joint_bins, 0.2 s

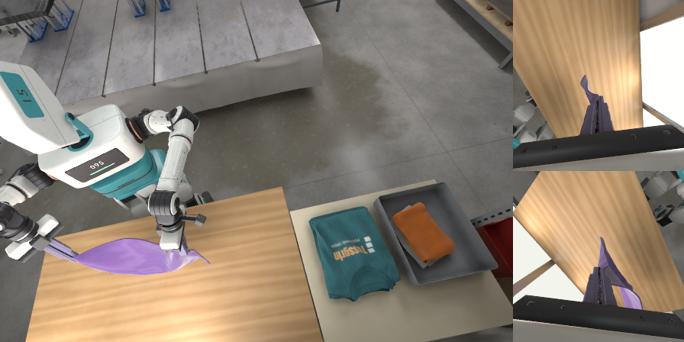R joints 117 40 -79 108 -78 103 -141, 439 -158 379, 30 1 -95, -50 85 -15, 3. L joints 126 28 -117 63 -51 81 95, 599 181 363, 18 -25 -95, 90 -36 27, 3. Torso joints 380. Base. Camera 876 414 1154, -46 12 -88, 46 88 -12

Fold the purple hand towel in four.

130 122 118 128 124 130 107 4 123 121 129 120 125 125 120 0 127 128 128 128
